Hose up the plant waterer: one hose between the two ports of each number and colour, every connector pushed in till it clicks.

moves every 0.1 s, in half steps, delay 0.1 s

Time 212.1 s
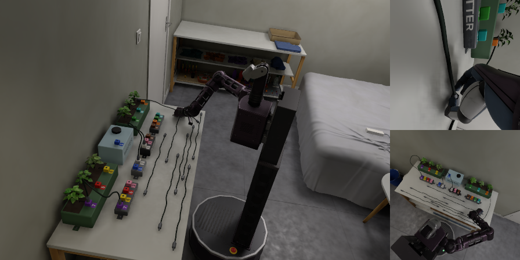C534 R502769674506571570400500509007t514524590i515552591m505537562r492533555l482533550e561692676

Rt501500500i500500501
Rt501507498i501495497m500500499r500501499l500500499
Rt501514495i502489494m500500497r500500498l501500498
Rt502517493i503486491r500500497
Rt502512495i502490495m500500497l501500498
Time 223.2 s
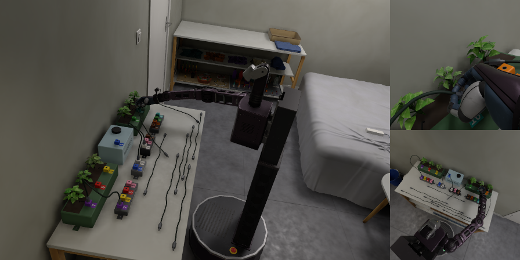C534 R434740647437535431432517571000t513530589i516543591m505538553r491536547l482535542e544711655

R506510500
R508502501
R510498502
R508498501
hold
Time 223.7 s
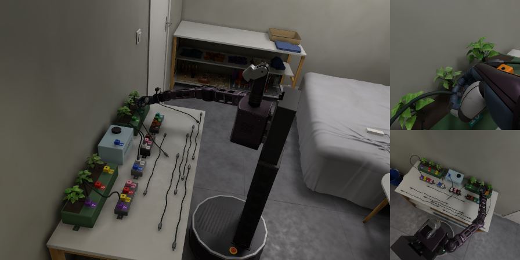C534 R435739647437536431432518571000t513531589i516543591m505538553r491536547l482535542e545709658

R503500497
hold
R503500499
hold
R500502500
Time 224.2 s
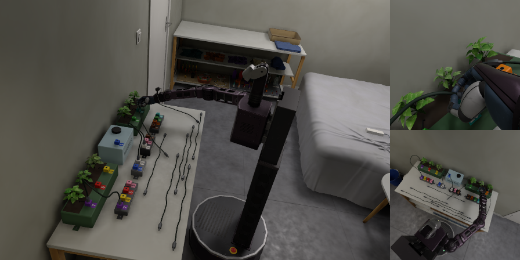C534 R435739647437535431432518571000t513531590i516543591m505538553r491536547l482535542e545709658

R496506499
R496510499
R496514499
R498516499
R500516500
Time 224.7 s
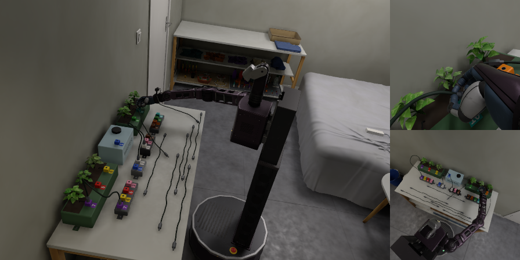C534 R434740647437535431432518571000t513531589i516543591m505538553r491536547l482535542e544710656

R502518501
R502520501
hold
hold
R506510500
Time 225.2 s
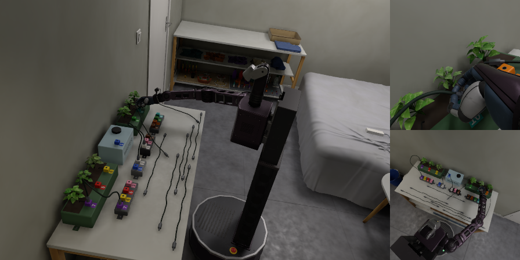C534 R434740647437535431432517571000t513531589i516543591m505538553r491536547l482535542e544711655

R509502499
R508498501
R508498501
hold
hold
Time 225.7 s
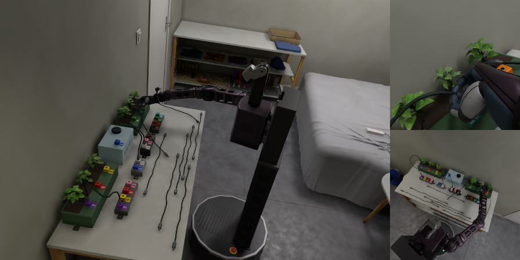C534 R435739647437535431432518571000t513531589i516543591m505538553r491536547l482535542e545709658

R503500499
hold
hold
R503482499e497480507
R505464498e502462516
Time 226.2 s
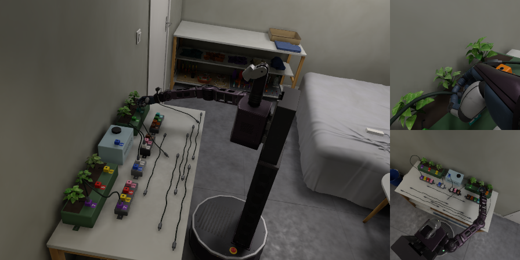C534 R436739647437535431432518571000t513531590i516543591m505538553r491536547l482535542e545709658

R517454496506496496500t503515492i503486490e513446527
R533462491513490490500t503510496i502491494e519446533
R548474493519486484500t502509496i501492495
R557484492524484482500t502508497i501493496
R559490491527482480500t503510496i502491495
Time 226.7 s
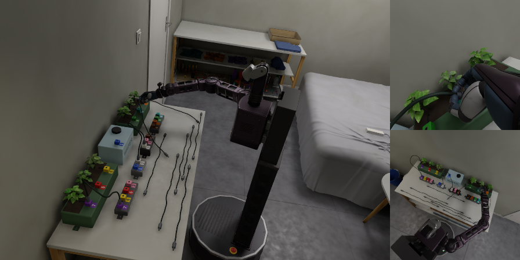C534 R440732647442542430430517569000t513531590i516543591m505538553r491536547l482535542e549697665

R562490490529480479500t503511495i500490493
R562492490530480477500t503513493i499489492
R562492490530480477500t504514492i503486490e528452517
R563490488531480480500t504516491i504485489e528452515
R563490488533482481500
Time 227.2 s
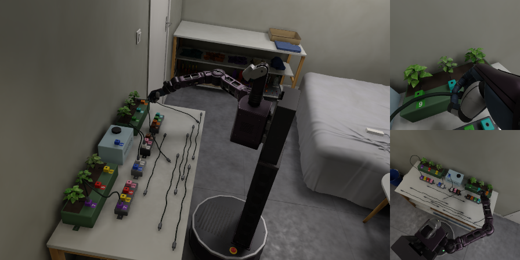C534 R457731645464570438422514561000t513531590i516544592m505538553r491536547l482535542e556686672

R562490490532482483500
R562492490533482481500
R563494492532482483500
R562494496532482483500
R561500502534482483500
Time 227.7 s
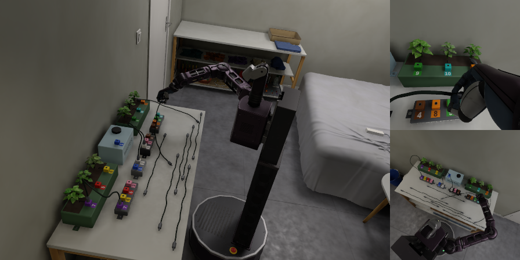C534 R473729644485589457415511552000t513531590i516544592m505538553r491536547l482535542e563676675

R558508510534482483500
R552516520535482486500
R547522529535482486500t503515492i503486490e516482504
R538526534535484488500t503513493i503487491
R534530539537484488500t503508496i502492495
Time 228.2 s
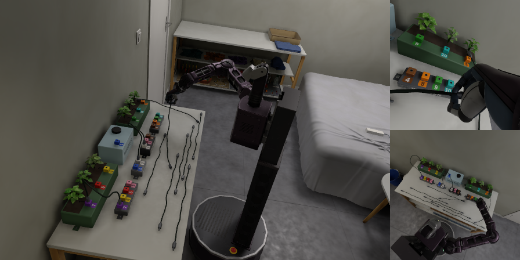C534 R488732649502599485409508541000t513531590i516544592m505538553r491536547l482535542e568671676

R530534539537484488500t502508497
R529532541537484488500
R528532539538484491500e508524512
R528534539537484493500
R526540538537484493500e508538514
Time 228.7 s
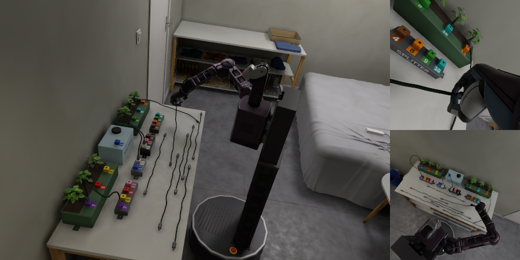C534 R495740660511598514405506531000t513531590i516544592m505538553r491536547l482535542e569672677

R524546533539486494500
R517552524538486495500
R512556513537486497500
R507552505533488498500
R504544500527490497500
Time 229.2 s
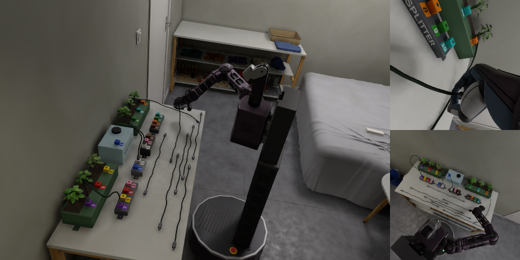C534 R501751669511588547402502520000t513531590i516544592m505538553r491536547l482535542e568681678

R501536498522492498500
R501532498520492499500
R501526496517494500500
R501520496515496501500
R501514498511496500500
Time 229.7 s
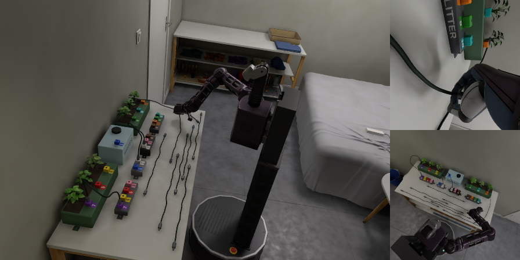C534 R501762671508574567401500511000t513531590i516544592m505538553r491536547l482535542e561687676

R501510498
hold
hold
hold
Rt499490507i498509505m499499505r500499505l501499504
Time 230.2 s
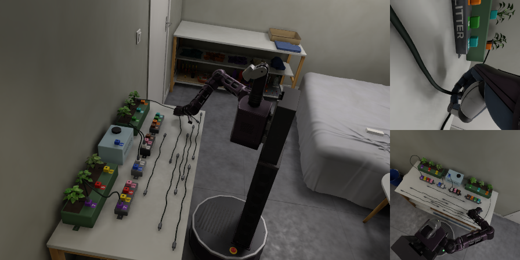C534 R501764671507571570400500510000t513531590i516544592m505538553r491536547l482535542e560689675

Rt499492508i498508503m500500506
R501500498502500501500i498510505r499499505l500499504
Rt497492506i498510503m500501506r498500506l500499505
Rt495491505i500511503m499501506r498500506l500500505
Rt494490505i502511503m499501506r499500506l500500505
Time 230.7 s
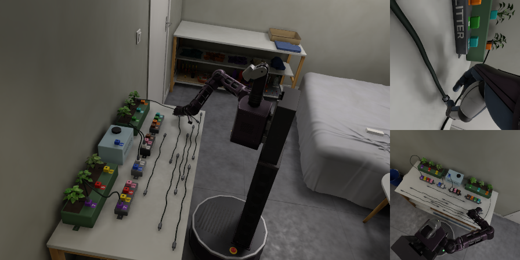C534 R501764671507571570400500510011t511522598i514554597m505538559r491535553l482534547e560690675

Rt494489503i503506502m499502507r500501506l500500505
Rt495488502i503502502m500502507r500501506l500501505
Rt496487501i502500502m500503507r500502506l500501505
Rt496489500m500503507r500502506l500502506
Rt497490499i500501502m500504507r500503506l500502506
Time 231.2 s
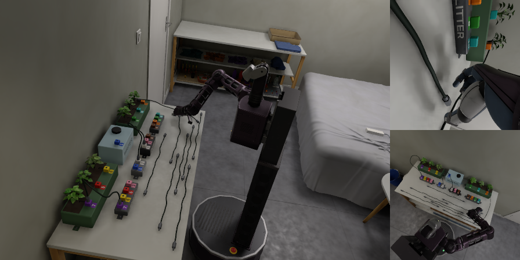C534 R501764671507571570400500510034t503505604i517564601m504540570r490536562l481534555e560690675

Rt497491498i500502501m500504506r500503506l500503506
Ri500503502m500505506r500504506l500503505
R501480498t499496499i500503501m500506506r500504506l500504505e502480501
R501450498i500503501m500506506r500505506l500504505
R501434496i500503501m500506506r500505506l499504505
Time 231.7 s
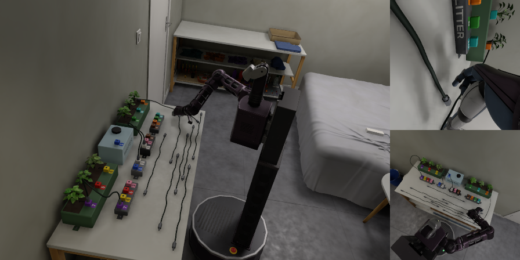C534 R501763671507571570400500510052t499492602i517567603m504546580r490541572l482538564e560688675

R503442497i500503501m500507505r499506506l499504505
R501462498i500503501m500507505r500506505l501504504
R501482498i500503501m500508505r500507505l502504504
Ri500503501m499508504r501507505l502504503
R501498498i500503501m499509504r500507505l502503503
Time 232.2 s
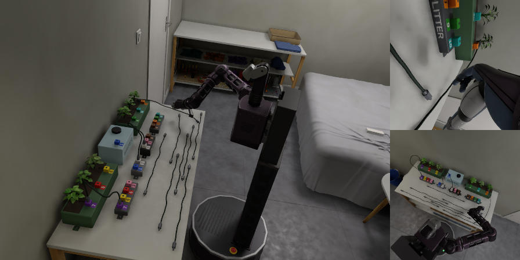C534 R501752671507571570400500510060t499492602i517572605m504557588r490550580l480544571e563681676

Ri500504500m500507503r500507504l501502503
R499496497498500499500t510504502i497503496m500490495r500493496l501491493
R499482497491498501500t512509500i495494486m502472472r501478474l501486476
R498464495482496502500t512513494i496492487m501473471r502478471l502488476
R492456477471496502500t506513488i498492490e532470512
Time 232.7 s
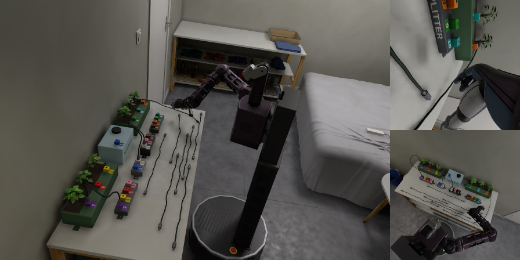C534 R501751670507571570400500509061t504494603i516575604m504559589r490552583l480541571e564681676

R481460456464494503500t503510488i501491497e516472502
R471474437461494502500t501510492i501493499
R466488433461494502500t501510497
R471498442467494502500t501509499i501496500
R479500455476496501500t500503500
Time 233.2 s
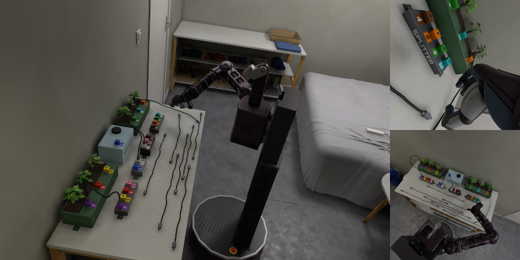C534 R496743659502589545400500504022t513514591i514561591m505536563r492534556l482533550e567676677

R490498477487498501500t500501500
Rt500501500i500499500
Rt501503500
Rt500502499i500497499r500500499
R501500496t501507498i501492497m500500498r500500498l500500498
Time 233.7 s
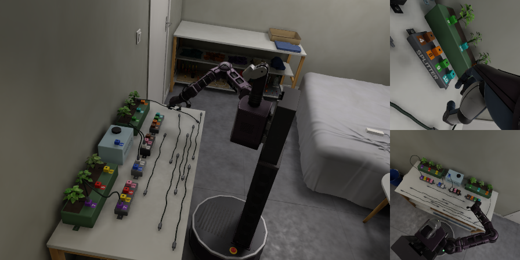C534 R493743653501594534400500502016t514519591i514558592m505536563r492534556l482533550e566677677

Rt500503499i500497499m500500499r500500499l500500499 B500498501
Rt500500501i499502501m500501500l500500501 B498493502
Rt500498501i499505502r500500501l500500501 B496485505
Rm500500501 B494477508
B492469510
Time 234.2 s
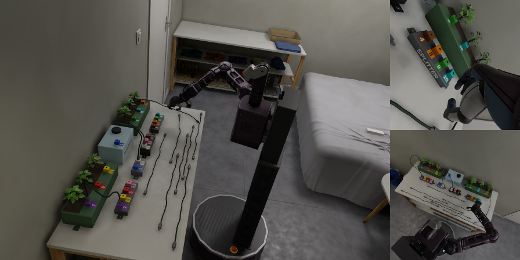C534 R493744654501594534400500502012t514522590i514557591m505537562r492534555l482533550e567677679

B490462512
B488455515
B487449517
B486444519
B485439520
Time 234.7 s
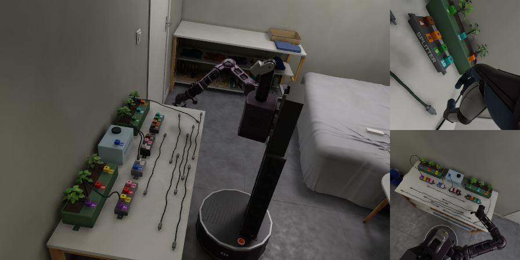C534 R501744665499594534400500498013t514521590i514558592m505536562r492534556l482533550e574677694

B484437521
B483435521
B483433522
B483432523
B483433522
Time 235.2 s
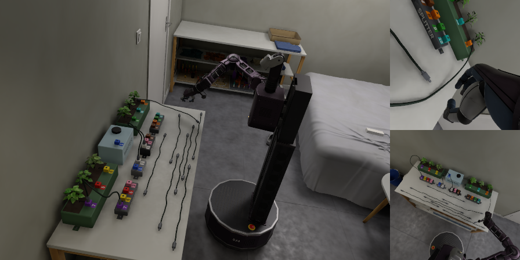C534 R514743687496594534401500489013t514521590i514558592m505536562r492534556l482533550e583677720

B483434522
B484438521
B485441520
B486444518
B488450516
